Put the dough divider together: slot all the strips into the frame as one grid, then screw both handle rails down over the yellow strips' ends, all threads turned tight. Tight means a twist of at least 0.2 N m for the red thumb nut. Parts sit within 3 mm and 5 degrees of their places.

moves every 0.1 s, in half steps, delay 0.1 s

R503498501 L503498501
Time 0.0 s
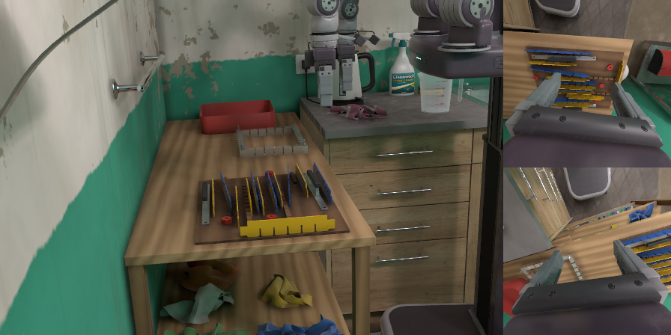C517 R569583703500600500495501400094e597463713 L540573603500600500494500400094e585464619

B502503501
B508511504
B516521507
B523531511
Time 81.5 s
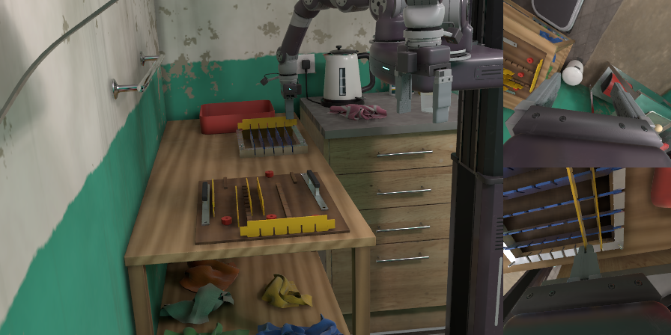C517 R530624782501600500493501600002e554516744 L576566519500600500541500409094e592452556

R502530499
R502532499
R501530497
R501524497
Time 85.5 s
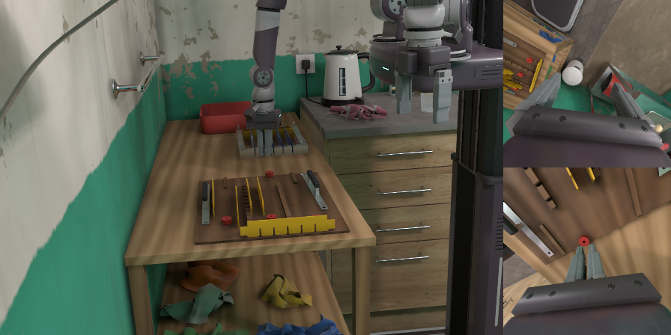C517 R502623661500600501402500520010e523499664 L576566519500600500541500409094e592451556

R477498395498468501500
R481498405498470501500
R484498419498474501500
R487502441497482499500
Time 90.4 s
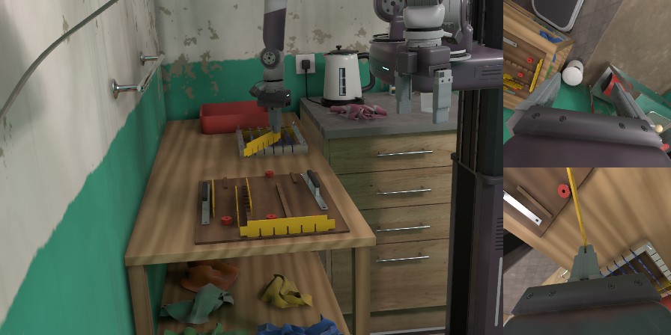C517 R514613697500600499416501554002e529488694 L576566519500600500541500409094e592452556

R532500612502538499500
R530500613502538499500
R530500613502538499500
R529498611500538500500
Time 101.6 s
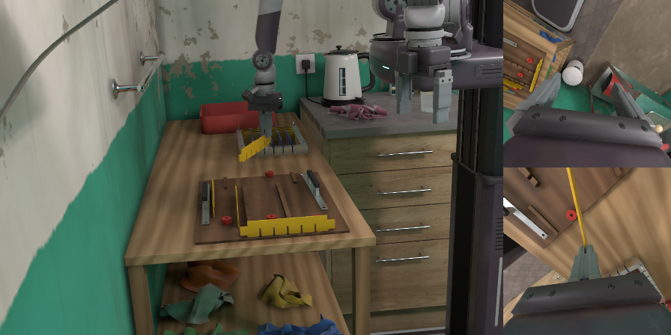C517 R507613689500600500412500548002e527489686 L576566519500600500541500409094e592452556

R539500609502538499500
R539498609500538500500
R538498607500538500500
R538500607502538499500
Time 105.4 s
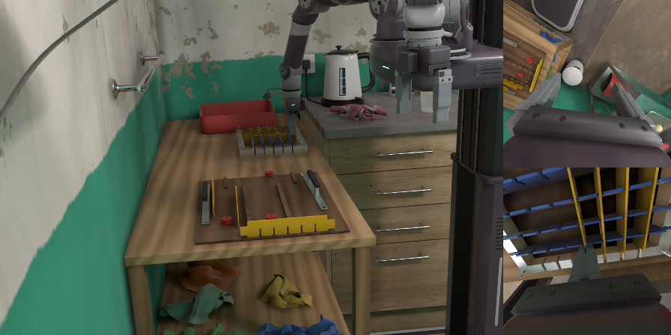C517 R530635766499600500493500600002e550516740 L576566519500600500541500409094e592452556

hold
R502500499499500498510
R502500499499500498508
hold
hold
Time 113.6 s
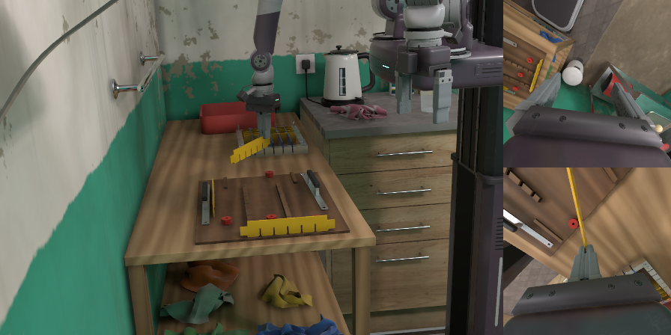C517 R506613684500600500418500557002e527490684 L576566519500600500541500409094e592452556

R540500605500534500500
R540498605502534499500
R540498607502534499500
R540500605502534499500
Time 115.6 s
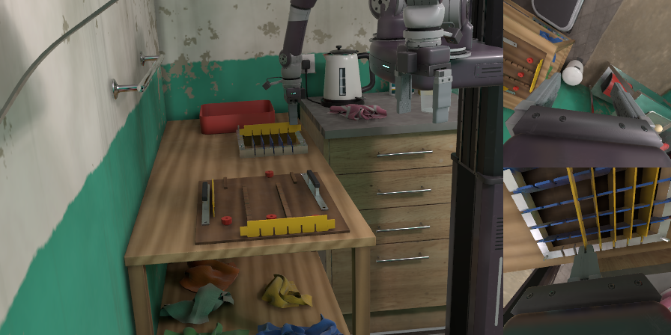C517 R531623759501600500493500600002e549503736 L576566519500600500541500409094e592452557

hold
hold
R499498498
R499496496
hold
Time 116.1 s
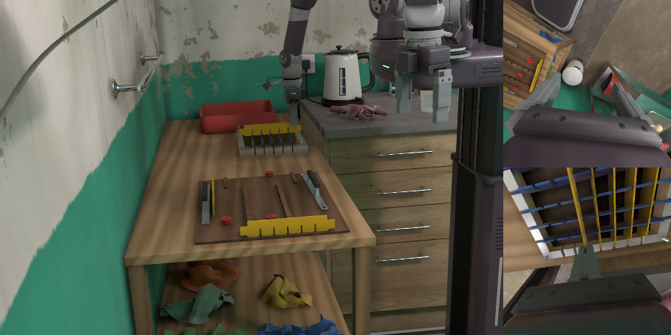C517 R531623759500600500493500600002e549503736 L576566519500600500541500409094e592452557

R501498497
hold
hold
R502508499
R502518499
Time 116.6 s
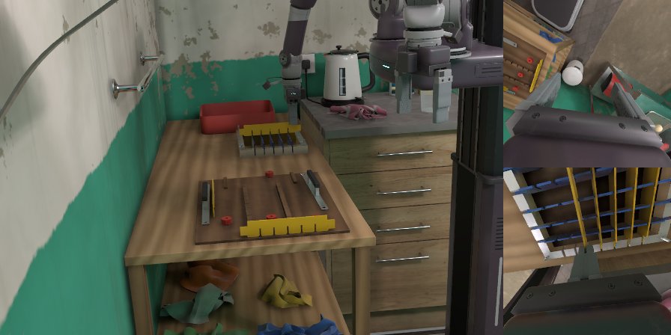C517 R531624758500600500493500600002e549504735 L576566519500600500541500409094e592452557

R502526499
R501530497
R502532499
R502532499
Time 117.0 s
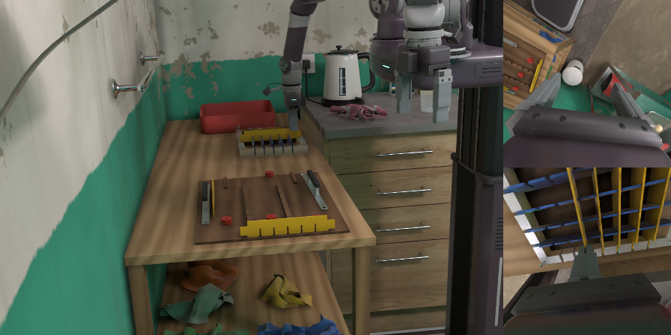C517 R531629758501600500493500600002e549508736 L576566519500600500541500409094e592452557

R502526499
R502518499
R502508499
hold
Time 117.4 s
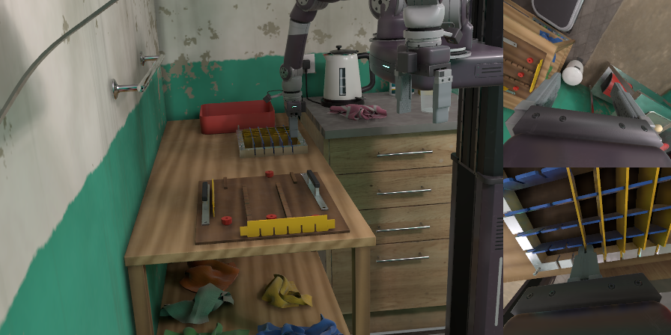C517 R531635758500600500493500600002e548514737 L576566519500600500541500409094e592452556

hold
hold
R502502499500500500510
R502502499500500500508
hold
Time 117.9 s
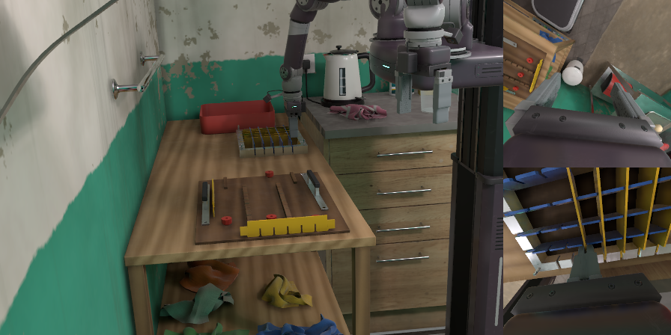C517 R531635758500600500493500600012e548514737 L576566519500600500541500409094e592452556

hold
R501490497
R501478497
R498460494500498500500
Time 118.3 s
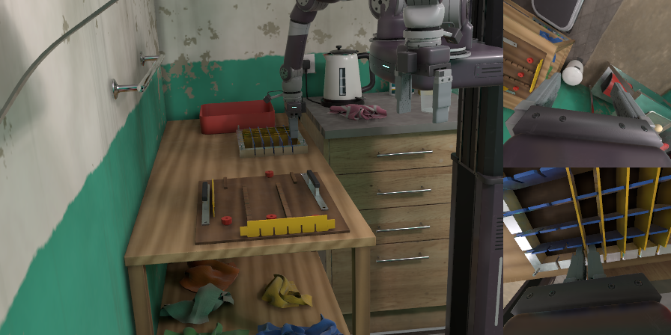C517 R531635758500600500493500600010e548514736 L576566519500600500541500409094e592452557

R493442486500494500500
R483444466500488500500
R472466440500478500500
R459486421502470499500
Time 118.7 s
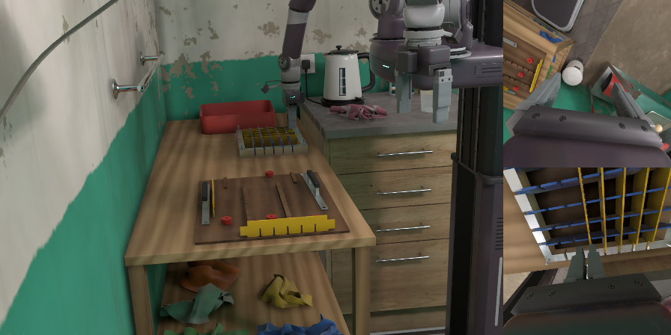C517 R529625755500600500488500599010e547504733 L576566519500600500541500409094e592452557

R452494409502466499500
R449498406501466502500
R448498404501464502500
R451498405501464502500
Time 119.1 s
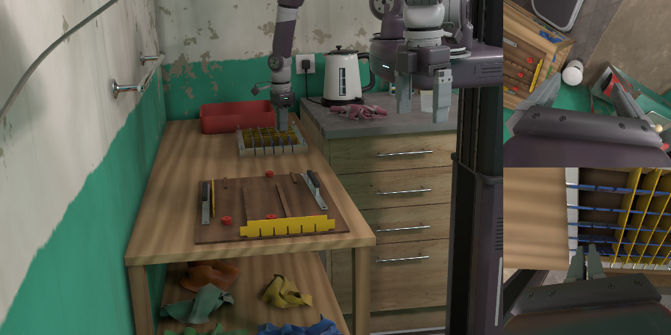C517 R517623734500600502462498592010e536500717 L576566519500600500541500409094e592452557

R451498405501464502500
R450498403501464502500
R449498406501466502500
R449498406501466502500
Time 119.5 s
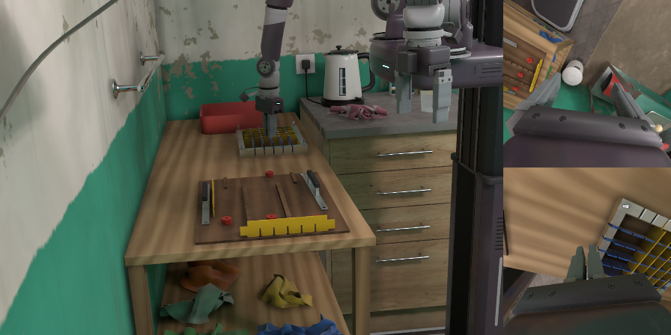C517 R508623716499600503441497581010e530500705 L576566519500600500541500409094e592452557

R449498406501464502500
R450498403499464503500
R450498403499464503500
R451498405499464504500
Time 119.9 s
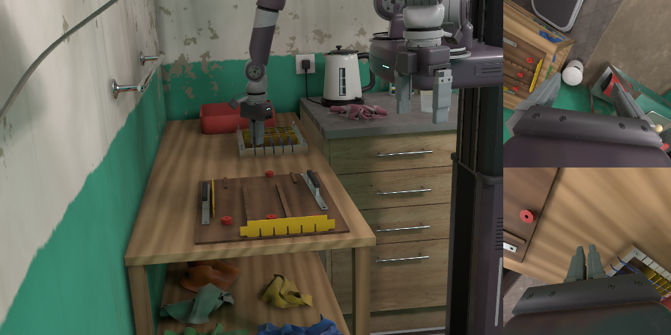C517 R496622696497600504422495563010e525501689 L576566519500600500541500409094e592452557

R449498406499464504500
R448498404499464503500
R449498406499464503500
R449498406499464503500
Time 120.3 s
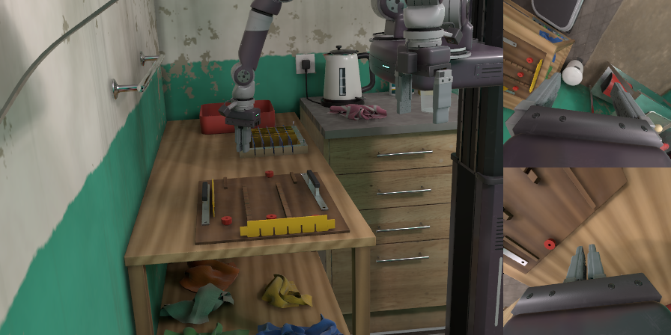C517 R485622676494600503409494540010e522504674 L576566519500600500541500409094e592452557

R448498404499464504500
R449498406499464504500
R452498407499464503500
R455498416499468503500
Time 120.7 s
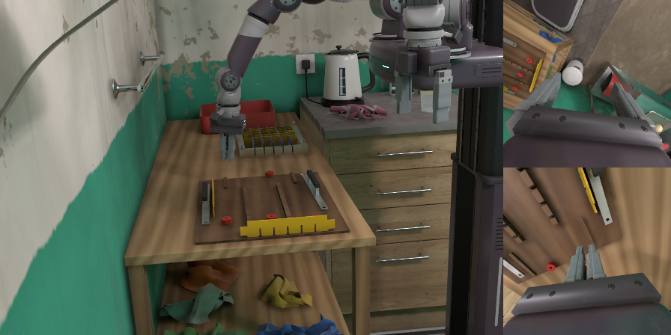C517 R474622656492600502401492514010e522511662 L576566519500600500541500409094e592452557

R462498431497474503500
R474504452497480503500
R486512473499488503500
R494512489
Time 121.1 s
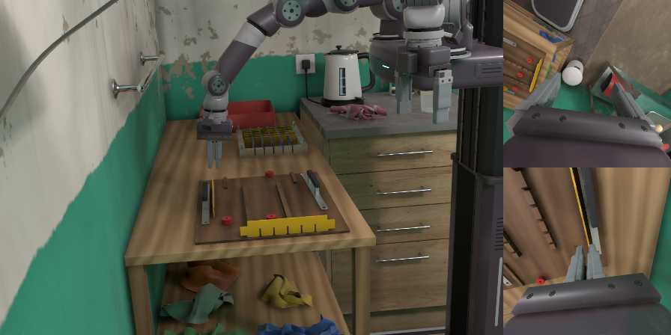C517 R466622640490600500401490495010e522520655 L576566519500600500541500409094e592452557

R499506498
R503500501498500501500
hold
hold
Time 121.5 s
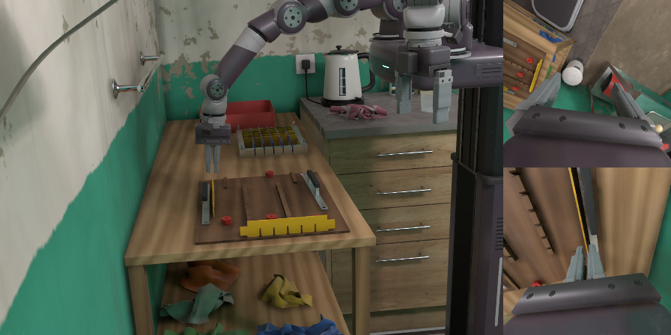C517 R465624639490600500401490493010e522524654 L576566519500600500541500409094e592452557

R501512504
R501524504
R503532503
R501530502
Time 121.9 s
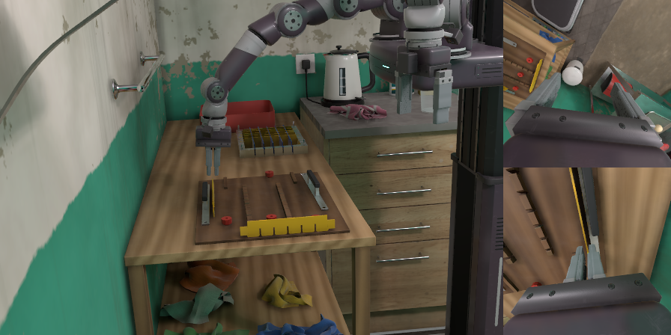C517 R465628639490600500401490493010e523529654 L576566519500600500541500409094e592452557

R501522502
R503512501
hold
hold
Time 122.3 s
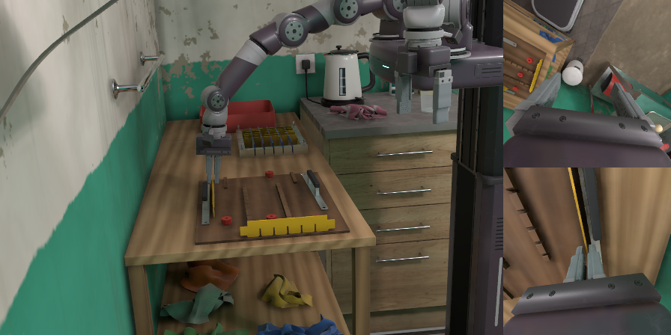C517 R465633639490600500401490493010e523533654 L576566519500600500541500409094e592452557

R501498502
R501498502500500500490
hold
hold
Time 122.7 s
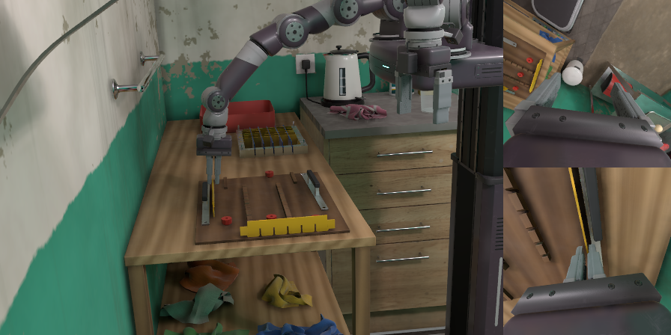C517 R465633639490600500401490493002e523533654 L576566519500600500541500409094e592452557

hold
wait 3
R503498503
R504498505
hold
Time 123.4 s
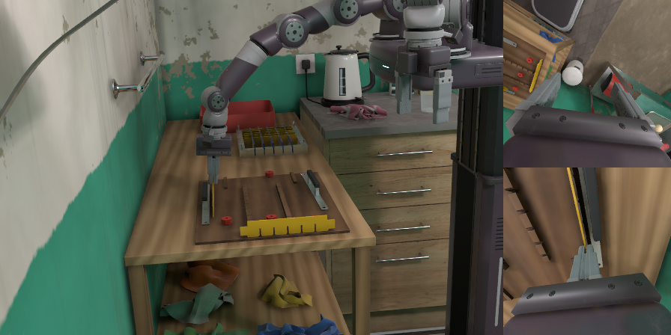C517 R465633639490600500401490493002e523533654 L576566519500600500541500409094e592452557

hold
hold
R503484501
R503466501
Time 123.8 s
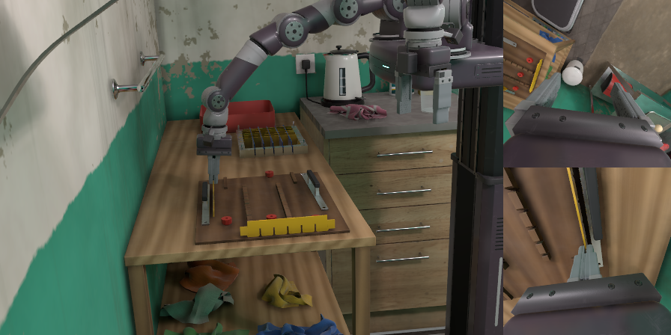C517 R465632639490600500401490493002e523533655 L576566519500600500541500409094e592452557

R503440503
R502420506500498500500
R504420522500492500500
R505438545501486497500
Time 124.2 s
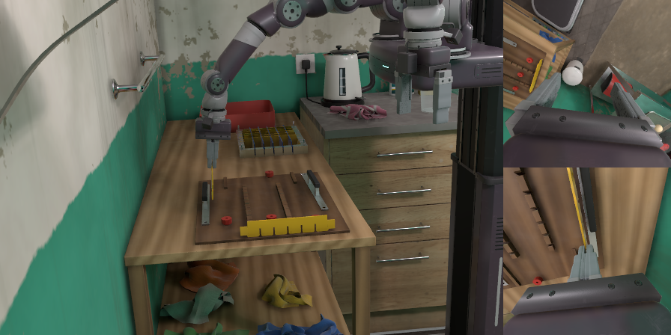C517 R465619640489599499401489491002e522520654 L576566519500600500541500409094e592452557

R507464574501476497500
R508486595501468497500
R512498604501464497500
R513500606501462497500
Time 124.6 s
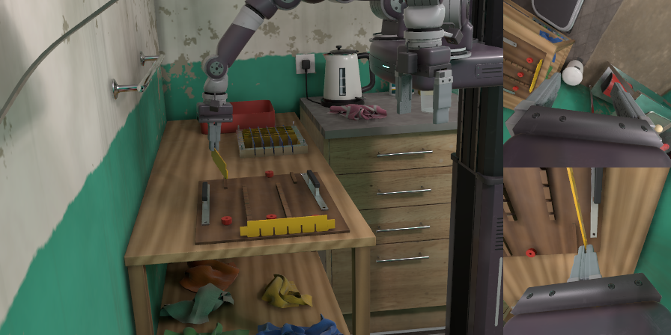C517 R467613659491600498405491469002e521507666 L576566519500600500541500409094e592452557

R514498603501462497500
R513498602501462497500
R515498601501462497500
R516498598502462499500
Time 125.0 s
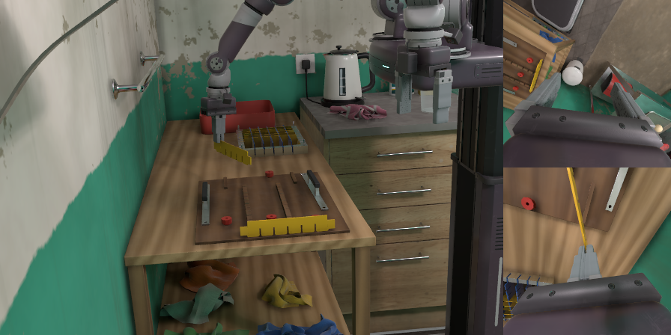C517 R470613681494600496418493443002e521506680 L576566519500600500541500409094e592452557

R517498596504462499500
R519498593504462499500
R520500591503462497500
R520500591501462497500
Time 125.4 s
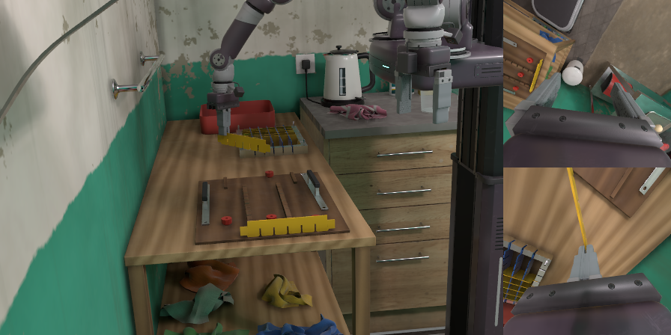C517 R473613701497600496437495422002e522506693 L576566519500600500541500409094e592452557

R522498590502462499500
R525498589504460501500
R529498587504460499500
R529498587504462499500
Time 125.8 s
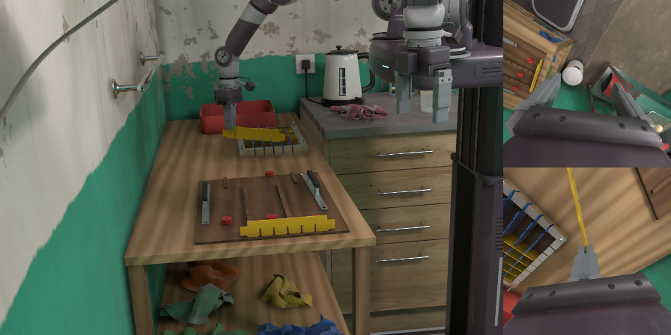C517 R479613720499600497463496407002e525507704 L576566519500600500541500409094e592452557

R530498585504462499500
R533500586504462499500
R535500585504462501500
R534506577504464501500
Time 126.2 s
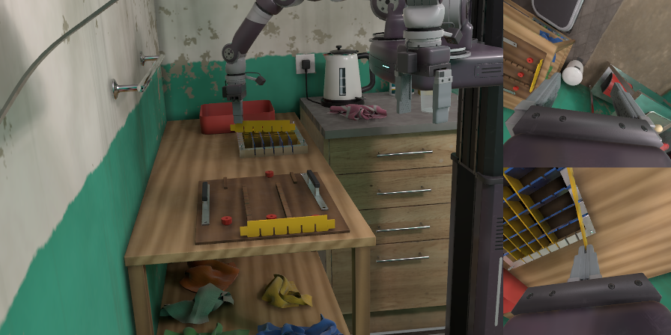C517 R485613738500600498490499400002e529509714 L576566519500600500541500409094e592452557

R529524562504472499500e511524536 Le501500502
R522542543502480499500
R512542521503488501500
R506532506
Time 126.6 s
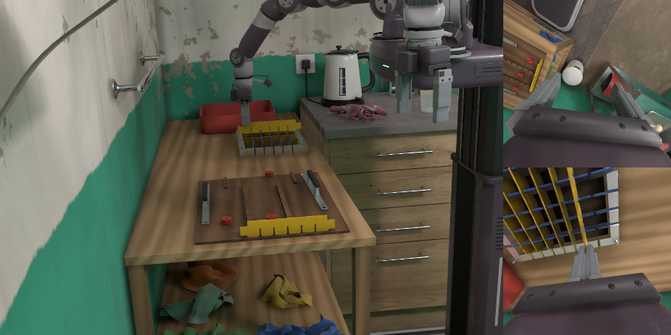C517 R490620748501600499506499400002e531514720 L576566519500600500541500409094e592452557

R504514499
R501502497500500500500
hold
R502498499
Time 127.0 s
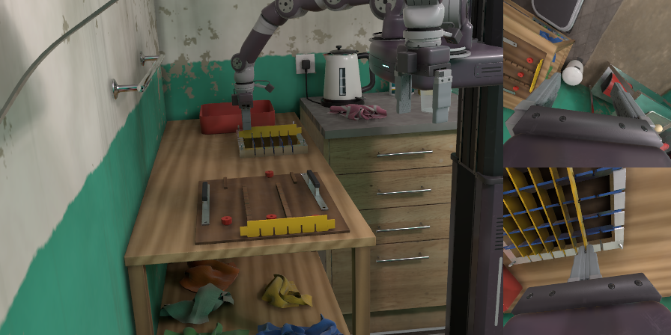C517 R490623748500600500507500400002e531518720 L576566519500600500541500409094e592452557

hold
hold
R501498497
hold
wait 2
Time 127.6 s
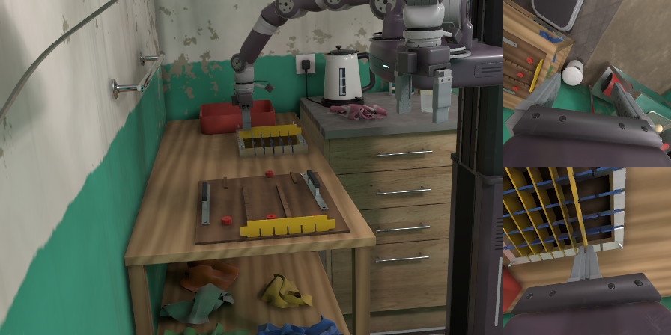C517 R490623748500600500507500400002e531518720 L576566519500600500541500409094e592452557

R502506499
R501516502
R503526501
R503530501
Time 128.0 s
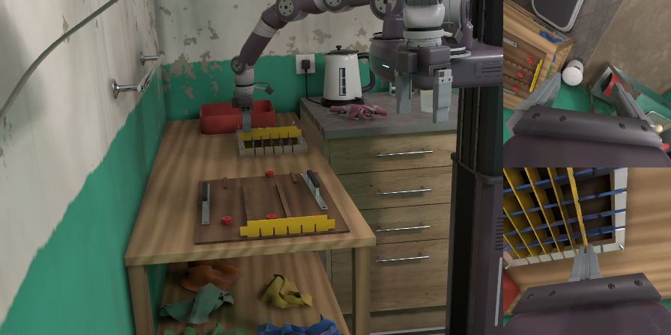C517 R490626748501600500507500400002e531522720 L576566519500600500541500409094e592452557

R502532499
R502530499
R502526499
R500524500
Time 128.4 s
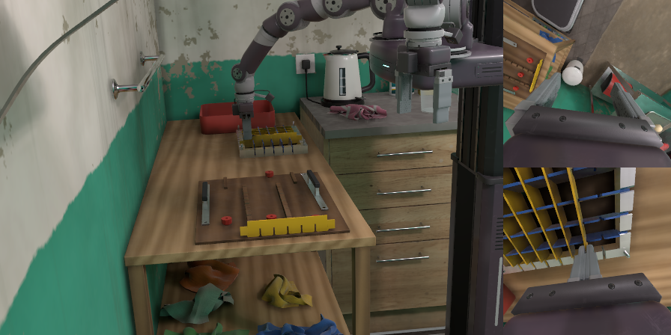C517 R490632748501600500507500400002e532527720 L576566519500600500541500409094e592452557

R500510500
hold
hold
hold
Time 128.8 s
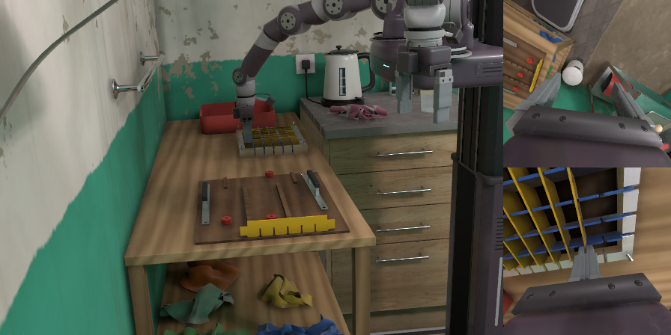C517 R490634748500600500507500400002e532530720 L576566519500600500541500409094e592452557

R500502500500500500510
R500502500500500500508
hold
hold
R502494499
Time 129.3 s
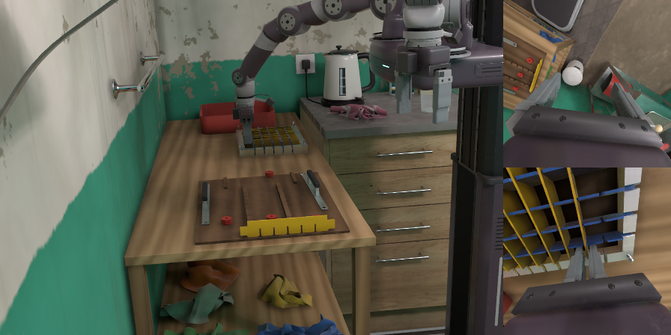C517 R490635749501600500507500400012e532531720 L576566519500600500541500409094e592452557

R502482499
R503468497
R503450486
R507440472
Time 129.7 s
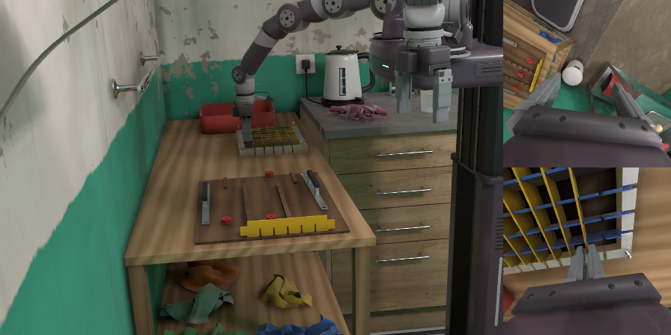C517 R490632748500600500507500400010e532527720 L576566519500600500541500409094e592452557

R512454445
R520478419
R522492401
R521496393
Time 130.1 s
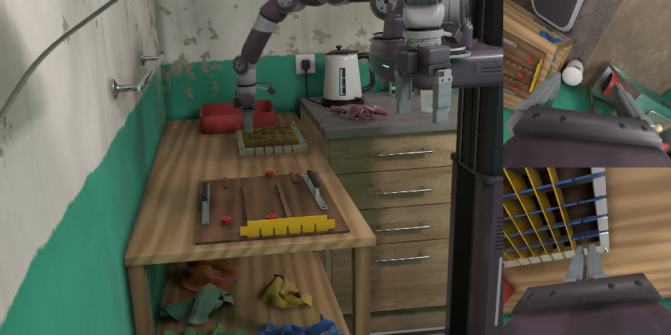C517 R492623735500600501507501400010e529509713 L576566519500600500541500409094e592452557

R522498390
R525498391
R525498391
R523498392
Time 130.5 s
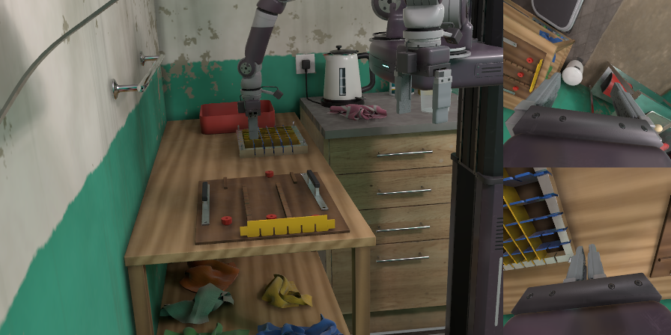C517 R496623714500600501507501400010e526504703 L576566519500600500541500409094e592452557

R522500390
R522500390
R523500392
R523498392
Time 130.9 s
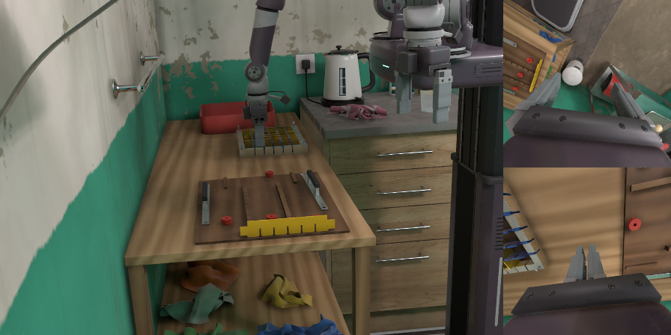C517 R501623688500600501507501400010e524500683 L576566519500600500541500409094e592452557

R525500391
R522500390
R524500389
R522498390
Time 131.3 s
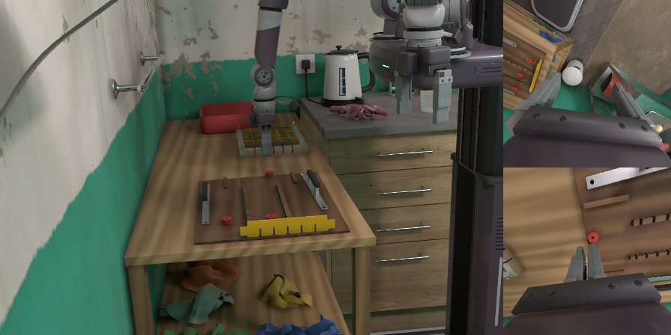C517 R505623668500600501507501400010e525499669 L576566519500600500541500409094e592452557

R521498393
R523500392
R525500391
R524500389
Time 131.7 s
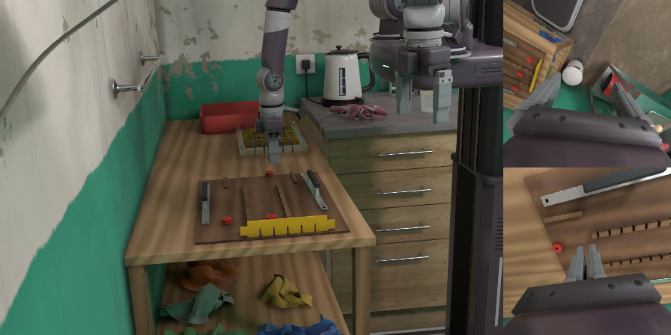C517 R509623645500600501507501400010e529499651 L576566519500600500541500409094e592452557

R522500390
R523498392
R523498392
R522498390
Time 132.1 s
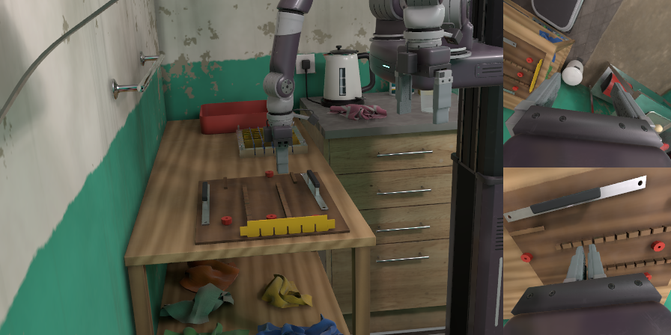C517 R514623618500600501507501400010e538502632 L576566519500600500541500409094e592452557

R523500392
R525500391
R523498392
R522498390
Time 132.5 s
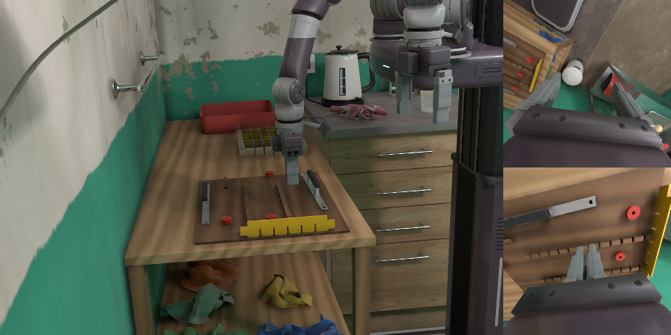C517 R519623595500600501507501400010e546508620 L576566519500600500541500409094e592452557

R524498394
R524498396
R521498410497500499500
R517500428
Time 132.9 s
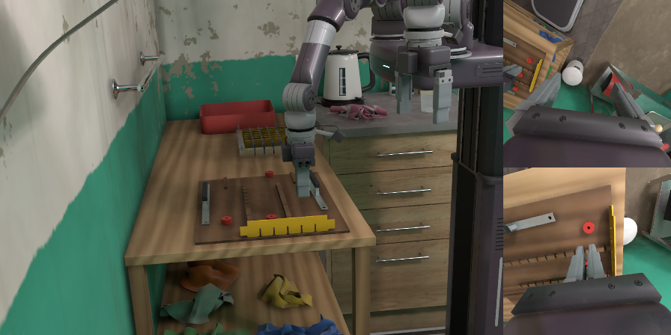C517 R523623572500600501507501400010e553519612 L576566519500600500541500409094e592452557

R512504451
R506508475
hold
hold
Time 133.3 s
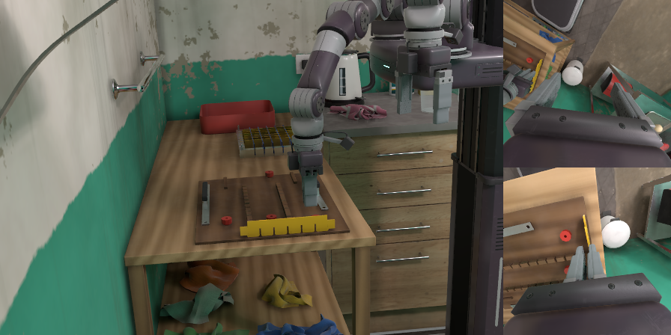C517 R525624563500600501507501400010e556526610 L576566519500600500541500409094e592452557

R501498502
hold
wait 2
R501498504
R502498506
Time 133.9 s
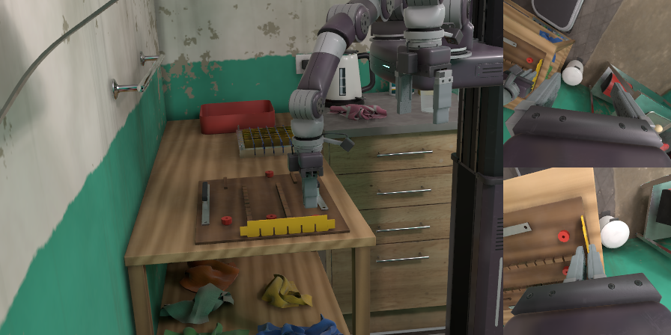C517 R525624563500600500507500400010e556527610 L576566519500600500541500409094e592452557

hold
hold
hold
R511502502
R522508503
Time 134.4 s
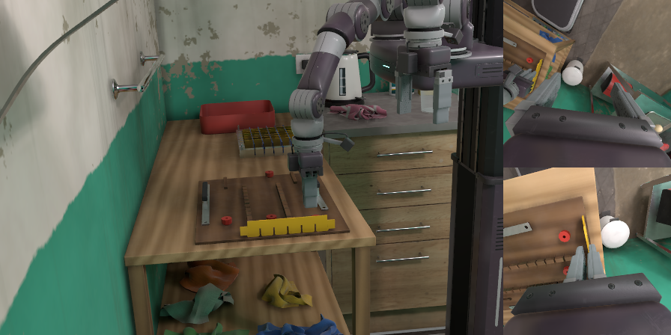C517 R525624563500600500507500400010e556526610 L576566519500600500541500409094e592452557

R533516503
R537520504
R529524503
R514524503
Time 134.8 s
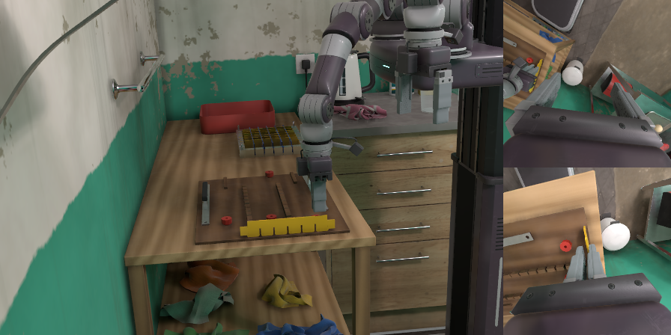C517 R531628563500600500507500400010e559527609 L576566519500600500541500409094e592452557

R506518504
R501508502
R501504502
hold
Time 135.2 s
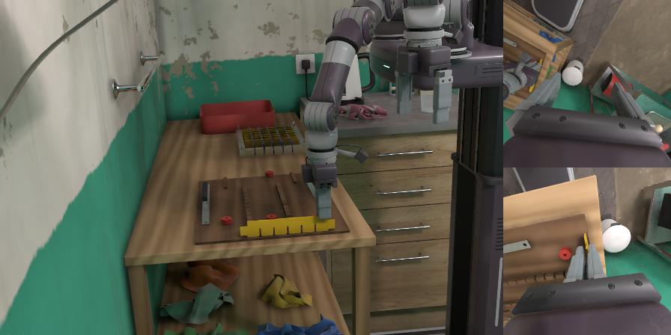C517 R532632564500600500507500400010e559530609 L576566519500600500541500409094e592452557

hold
R501496502501500502490
hold
hold
